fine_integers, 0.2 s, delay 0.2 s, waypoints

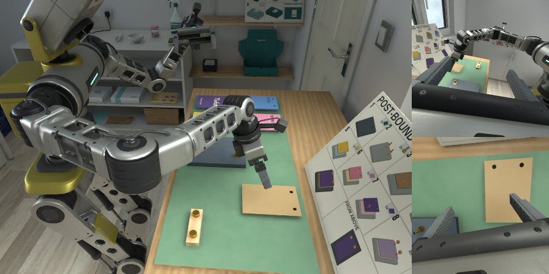R 569 -195 73, 35 2 -94, 4 -100 -1, 110. L 404 150 300, 0 -100 -7, -100 1 -8, 110. Base. Camera 394 -793 615, 3 81 -58, 100 -5 -2
56854,-19547,7332,-30736,-596,-5614,11000,40361,15012,29978,12166,-13226,12277,11000,0,0,0

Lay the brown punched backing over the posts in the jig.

58551,-25695,5802,-31063,2065,-5546,11000,40314,14994,29988,12169,-13221,12273,11000,-15,-2,1
